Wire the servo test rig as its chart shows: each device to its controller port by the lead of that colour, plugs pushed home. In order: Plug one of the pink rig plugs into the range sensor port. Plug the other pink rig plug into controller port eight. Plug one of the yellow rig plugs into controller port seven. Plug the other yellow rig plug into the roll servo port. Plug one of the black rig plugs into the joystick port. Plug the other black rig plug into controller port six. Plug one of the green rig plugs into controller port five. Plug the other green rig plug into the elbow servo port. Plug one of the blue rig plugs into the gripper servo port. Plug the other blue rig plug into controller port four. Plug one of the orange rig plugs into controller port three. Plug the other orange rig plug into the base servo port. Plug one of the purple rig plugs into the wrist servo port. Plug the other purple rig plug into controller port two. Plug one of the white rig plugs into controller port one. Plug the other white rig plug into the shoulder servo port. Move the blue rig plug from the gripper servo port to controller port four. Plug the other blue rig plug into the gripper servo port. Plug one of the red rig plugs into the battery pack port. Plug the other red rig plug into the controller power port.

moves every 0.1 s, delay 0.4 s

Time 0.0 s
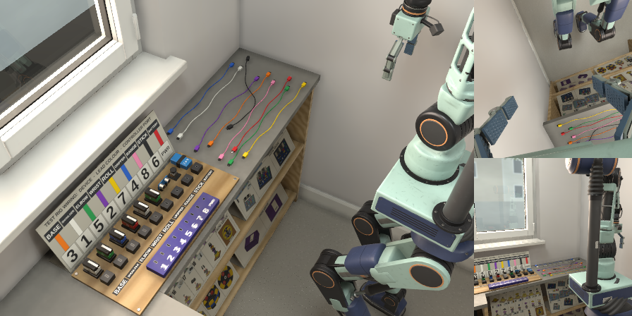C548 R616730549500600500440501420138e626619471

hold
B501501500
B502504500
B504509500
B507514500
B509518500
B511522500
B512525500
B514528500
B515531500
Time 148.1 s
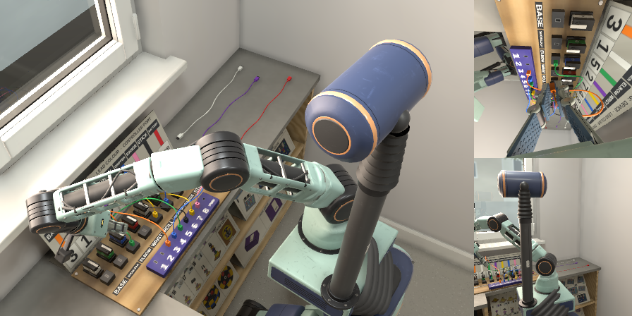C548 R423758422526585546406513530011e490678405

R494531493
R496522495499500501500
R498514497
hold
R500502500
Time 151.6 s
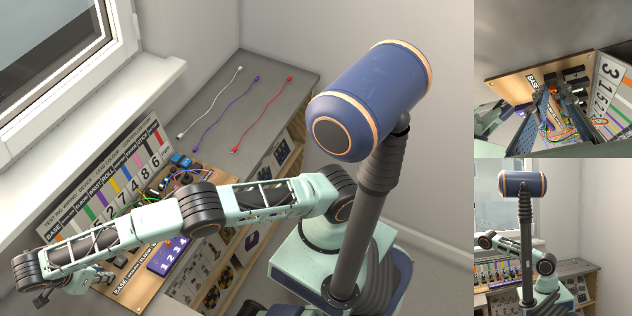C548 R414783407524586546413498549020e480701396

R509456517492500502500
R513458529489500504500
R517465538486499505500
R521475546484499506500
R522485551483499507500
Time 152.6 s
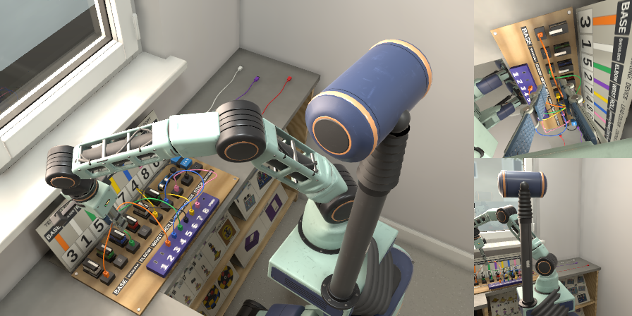C548 R424754430512597520412502547029e501663417

R524500558483499507500
R524499557484499507500
R524500557484498507500
R523499557484498508500
R524500558483499508500
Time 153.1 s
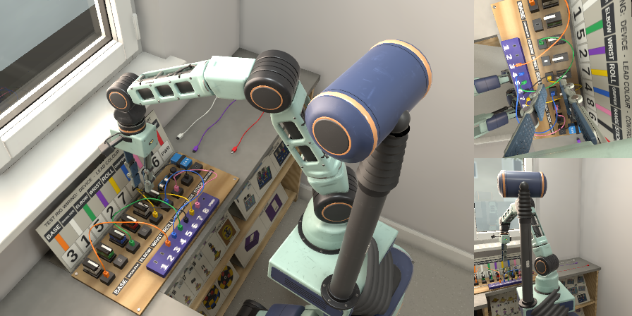C548 R438753462498599488411504545029e516653438

R524501557483499508500
R522505555483499507500
R520514550483499508500
R518525544482499509500
R515537537482499509500
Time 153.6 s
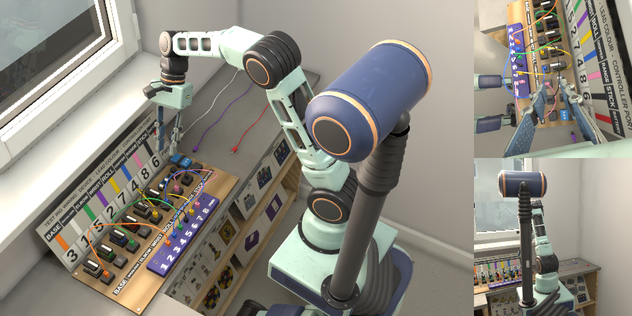C548 R451753493485589458409504541029e515657460

R512546532482499509500
R510547525486500508500
R509546522489500506500
R506537517493500503500
R505531513496500502500
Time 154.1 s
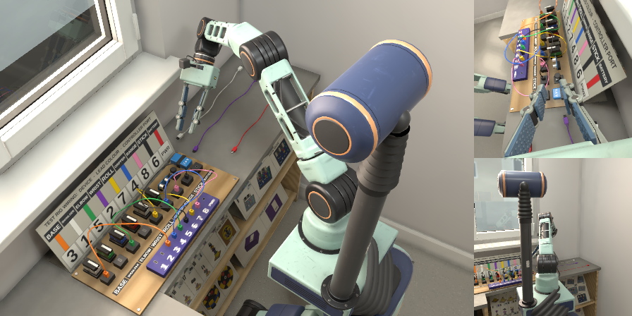C548 R462763519473568431408502538029e513681492

R503521508
R502513505
R500506503500501500500
R500502501
hold
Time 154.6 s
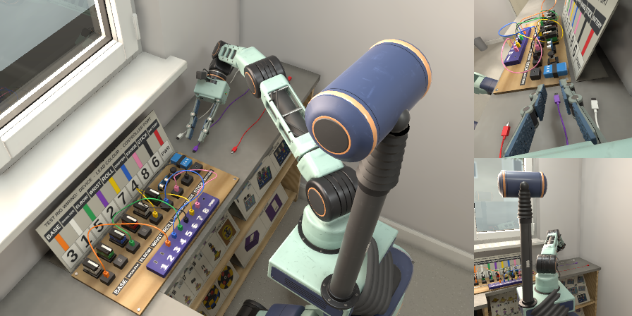C548 R467784530468550420407500537029e517712511

hold
hold
R500500500500500500490
R499502498500499500500
R498503497
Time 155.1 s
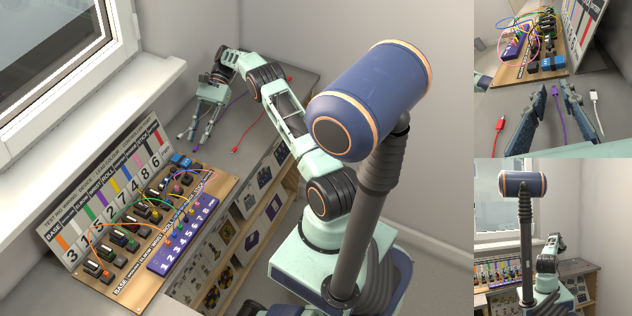C548 R467788531467550420407500538029e518716512

R498504497
R499505498
R500506499
R500505500
R500505501
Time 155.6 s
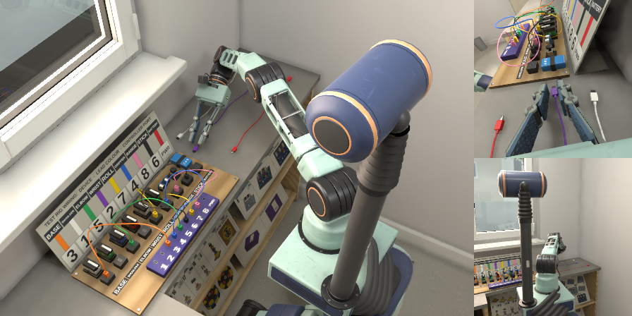C548 R467788531468550420407500537019e517716512

R500506500
R500506498
R500505497
R500500500
hold
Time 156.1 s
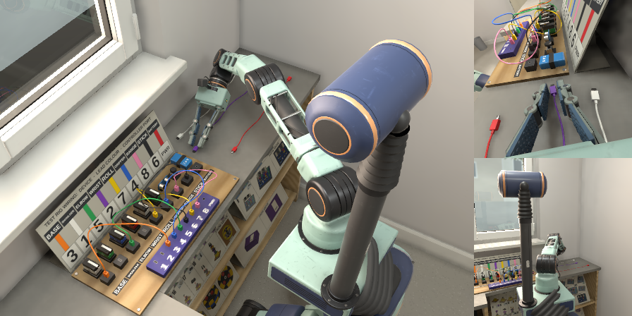C548 R467791530468550420407500537019e517718512

hold
hold
hold
hold
R500500500500500500490
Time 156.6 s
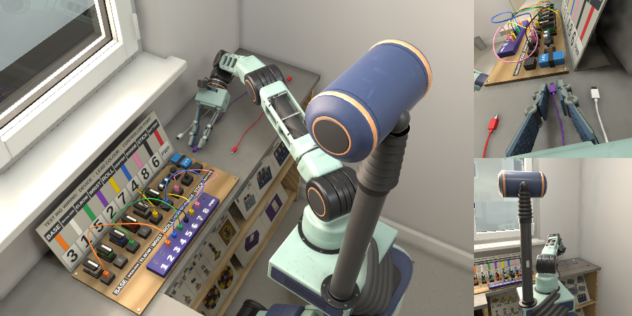C548 R467792530468550420407500537019e517718512

R500500500500500500490
R500500500500500500482
hold
hold
hold
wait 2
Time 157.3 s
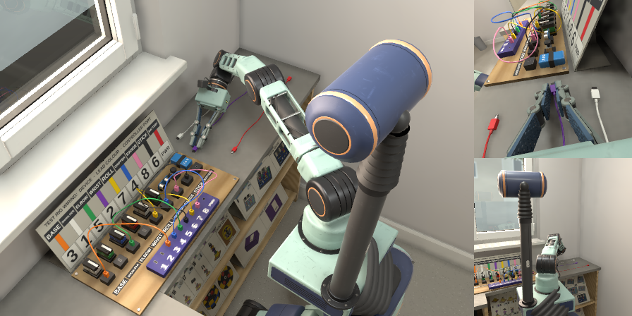C548 R467792530468550420407500537011e517718512

R500496498501500499500
R501490496503500498500
R503481493506499497500
R506474488508499495500
R512467482510500493500
R519462476511500492500
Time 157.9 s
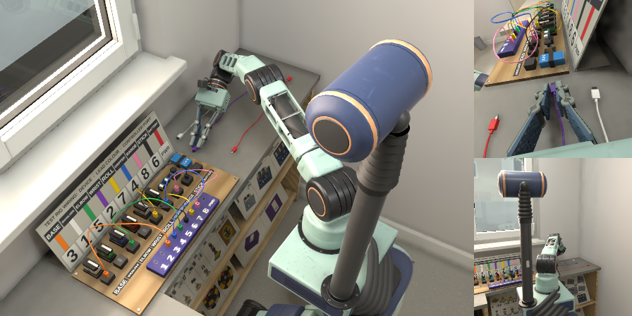C548 R467791530468550420407500537011e517717512

R527460471511499491500
R532461468512499490500
R532463466512499490500
R527467464513499489500
R515474460515498488500
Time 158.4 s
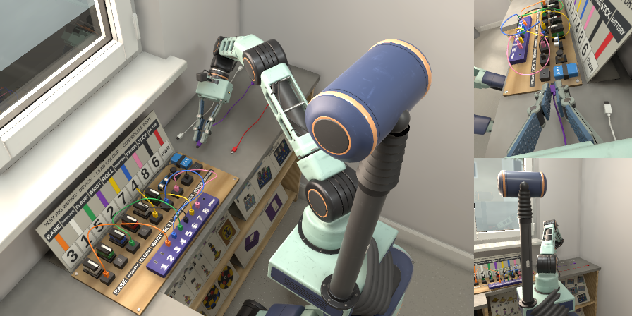C548 R472777522473565429408503538011e516687499

R502481455517498487500
R487489451520499486500
R477495449522499487500
R472498447523499488500
R471498447524499488500
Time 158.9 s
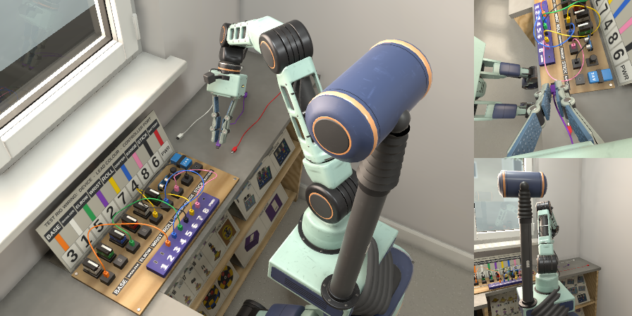C548 R486758503487584448409510539011e525656468

R470498447524500489500
R469498450523500491500
R465500453522500492500
R459502458522500493500
R454506465520500495500
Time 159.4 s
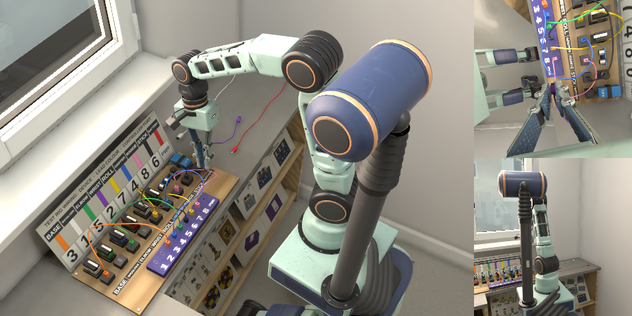C548 R474755475510599487411515543011e533646441

R452509472516500497500
R456515479513500498500e453530474
R464522485510500500500
R475529490506500501500
R483534494503500502500
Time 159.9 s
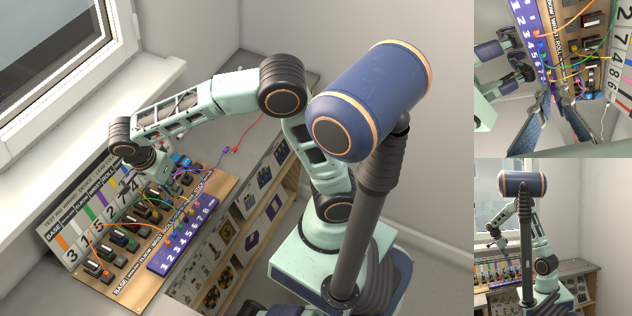C548 R453755451525593528413509548011e516652429

R489533498501500502500
R492529498
R495521498500500501500
R497513499
R498505500
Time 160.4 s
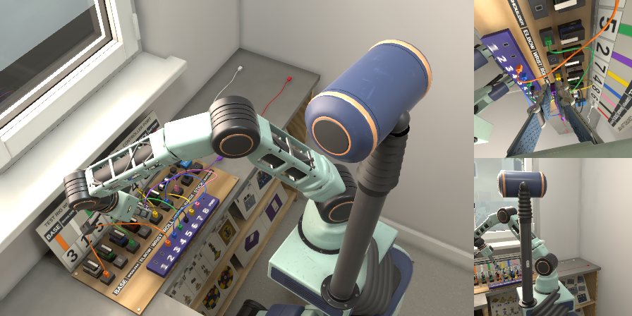C548 R436768442527586543413503549011e496667419

hold
hold
hold
R500504498501500501500
R499507497502499501500
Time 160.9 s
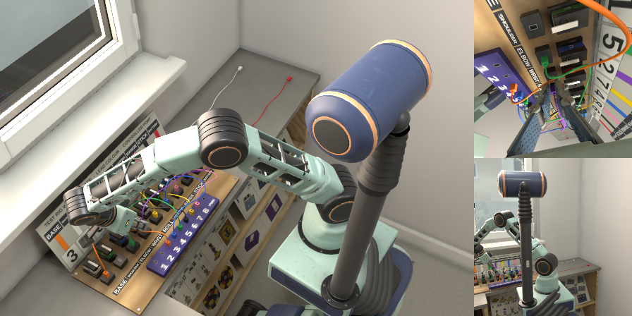C548 R433778442525586543413501549011e491672417

R499507498502499501500
R499506499
R500507500
R500508500
R500506500
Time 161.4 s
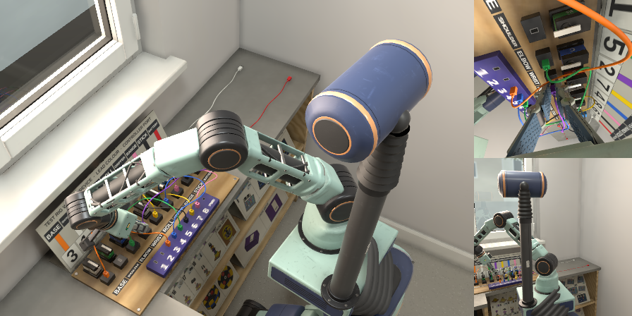C548 R433780441524586545412499548011e491673416

hold
hold
R500508501
R500510501
hold
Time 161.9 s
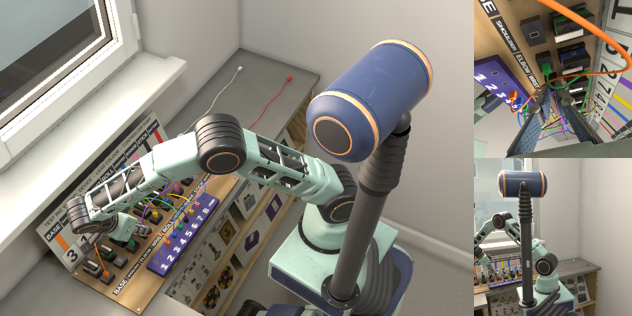C548 R432782441524586546413498549011e490674415

hold
R500502500
R500501500500500500510
R500500500500500500509
hold
hold
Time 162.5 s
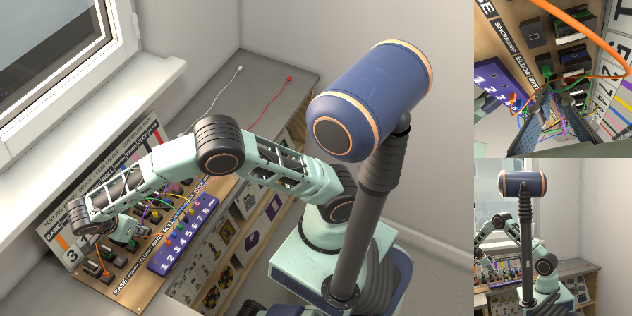C548 R432783441524586546413498549011e489675415

hold
R500495500
R500489500
R501478500499499499500
R502467502499497498509
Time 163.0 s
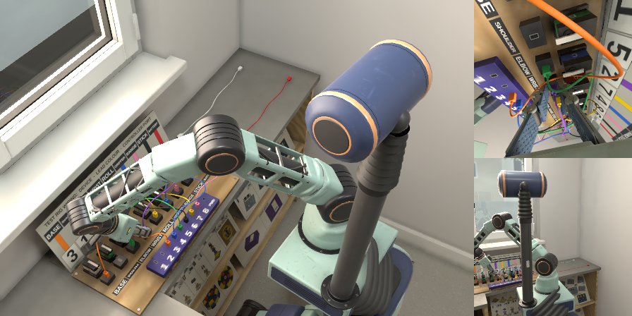C548 R432783441524586546413499549020e489674415

R506457507498492495500
R510453512497485491500
R514458520495478485500
R518465527493473481500
R522477533491470479500
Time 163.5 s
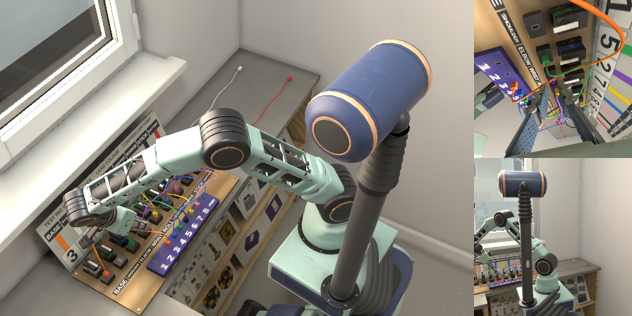C548 R433774441524586545412500547020e493670416

R524489534490470478500
R524496535490470477500
R525499537489469477500
R525500537489469478500
R525500537489469477500
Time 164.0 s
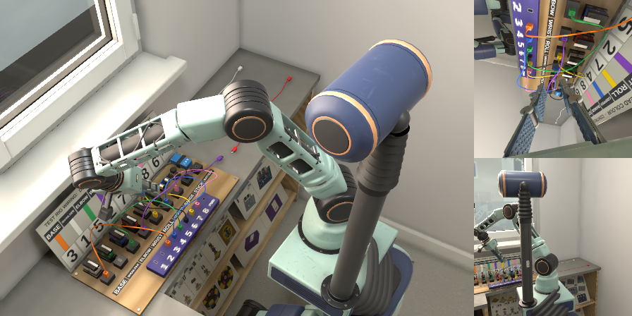C548 R441754453528584547404529504029e504660425

R525500536489469477500
R525500536490470478500
R525499537490469478500
R524500537489469477500
R524501536489469477500
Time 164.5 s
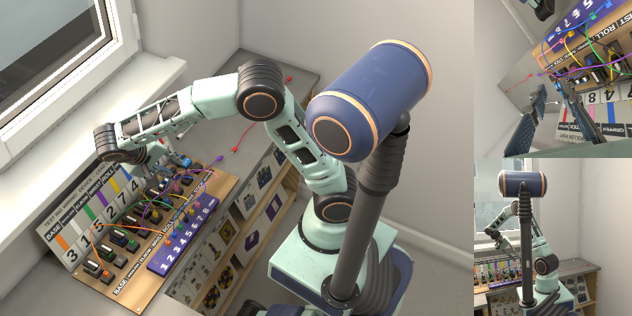C548 R455753473535580548439558447029e509656434

R523504534489470477500
R521512530489470477500
R517521526488471477500
R514531520488472477500
R511539517489474477500
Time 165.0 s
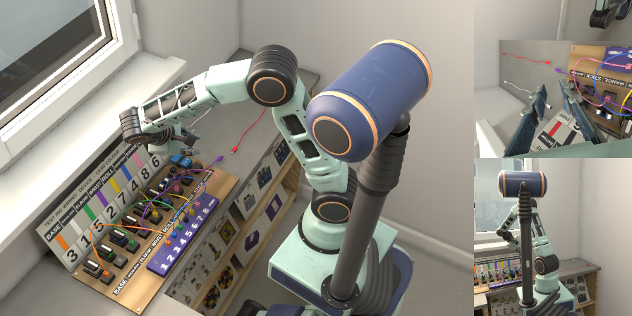C548 R469753493538575553505556417029e516653441

R509542514491478480500
R508541512492483485500
R508536510494489490500
R506530508497494494500
R504521505498496497500
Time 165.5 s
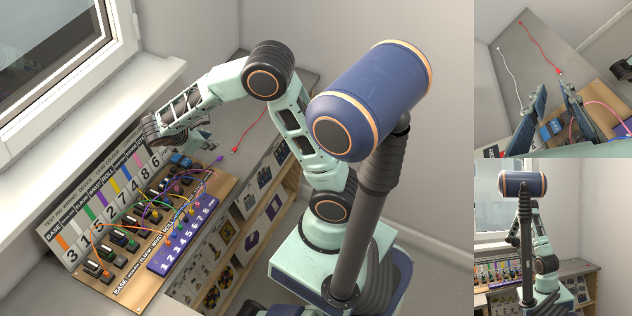C548 R478766506540571558566521428029e512656448

R502513503
hold
R500502500
hold
hold
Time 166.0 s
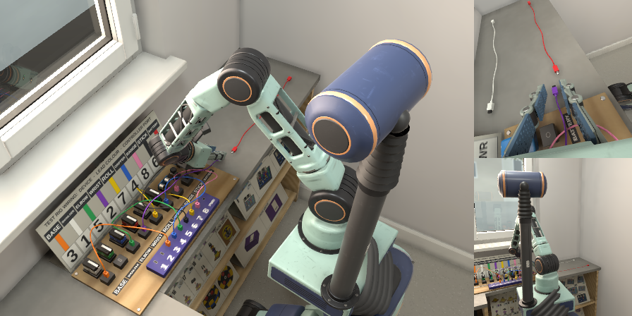C548 R482784511542569559581501441029e502664454

R500501500499499500490
R501503501498499501500
R501504502497499501500
R501505503497499501500
R500505502
R500506500499500500500
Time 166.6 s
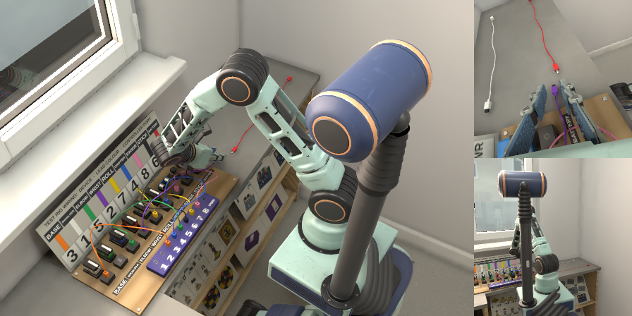C548 R482786512541569559581501442029e501665454

R500506499
R500506500
R501505501
R501505501
R501505501e499502505
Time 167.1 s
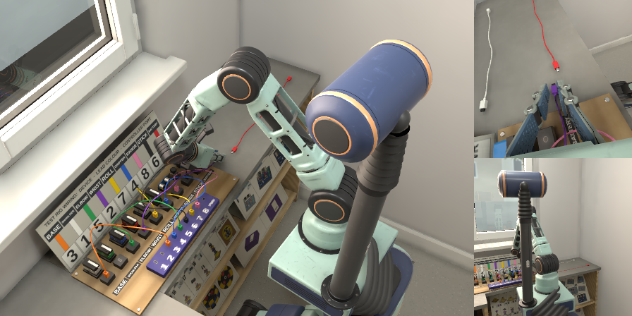C548 R482789513540572557582500443019e502665456

hold
R500500500
hold
hold
hold
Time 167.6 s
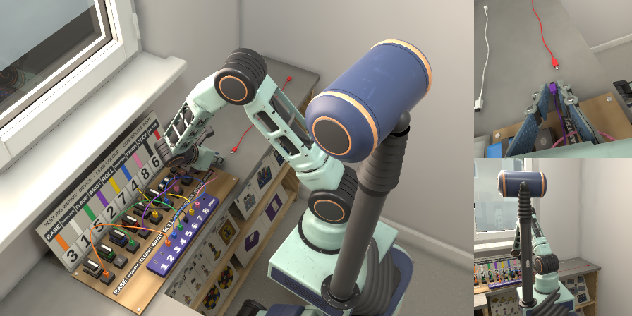C548 R483791513540572557582500443019e500666457

hold
hold
R500500500500500500481
hold
hold
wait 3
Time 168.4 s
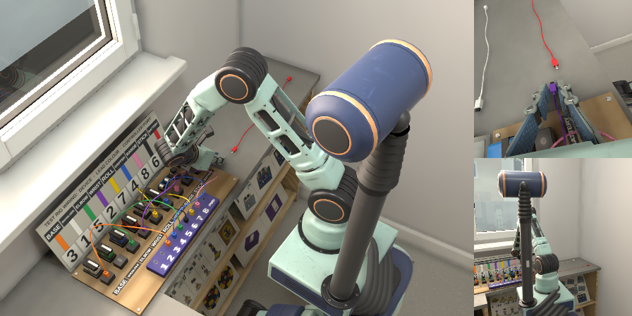C548 R483791513540572557582500443017e501666457

hold
hold
R499496499501502502500
R499490498502505504500
R498482496504510508500
R497474494506514512500
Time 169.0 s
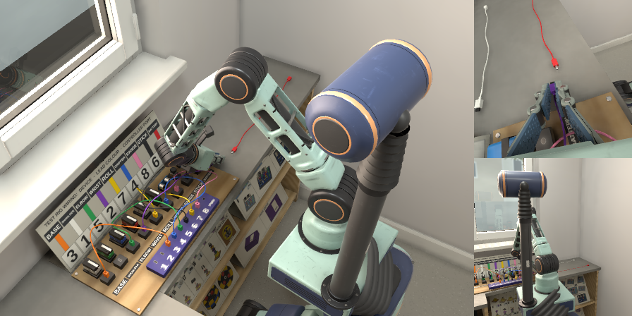C548 R483791513540572557582500443011e501666457

R496468492508518515500
R496465490510522517500
R495464489510524519500
R494466489510524519500
R493468486510525519500
